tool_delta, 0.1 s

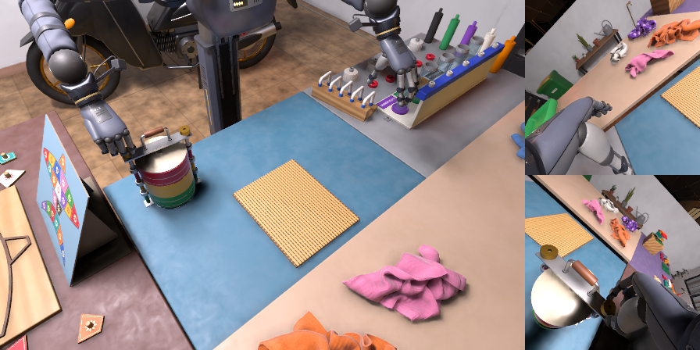R -341 589 575, -1 100 0, 68 1 -73, 11, tips 8 28 125, 22 63 125, 7 45 69, -10 42 62, -22 41 55. L 341 525 748, 0 100 0, -56 0 83, 96, tips 15 12 123, 21 -106 124, 4 -106 125, -13 -107 122, -28 -104 102. Base. Camera 818, 1 76 65, 100 -1 0

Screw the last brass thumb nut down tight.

R500500500500500500489t511515495i497486495m500500499r500500500l500500500 L500500500 B500500500
